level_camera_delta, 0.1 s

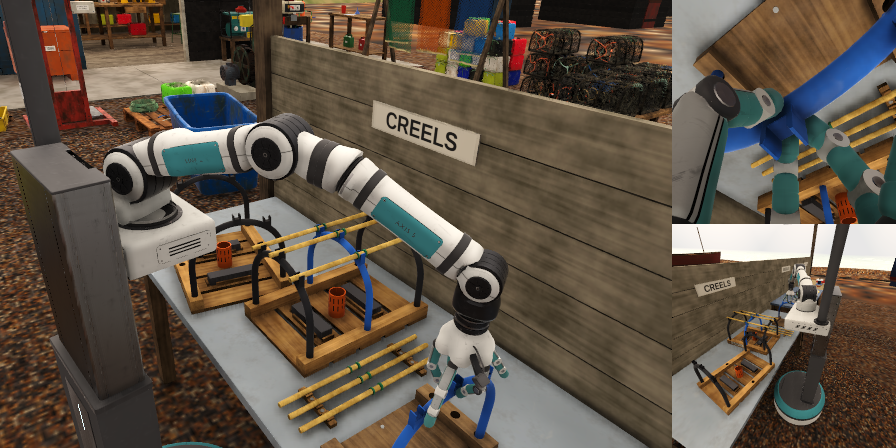R 245 689 709, -4 100 5, -59 -6 80, 15, tips 0 -14 145, 102 -33 138, 8 14 146, -8 13 146, -102 -33 138. Base. Camera 967, 2 45 89, 100 -3 0

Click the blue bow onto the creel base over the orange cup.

R500499500500500500505t500534471i494502504m483472475r517472475l503501502 B500500500
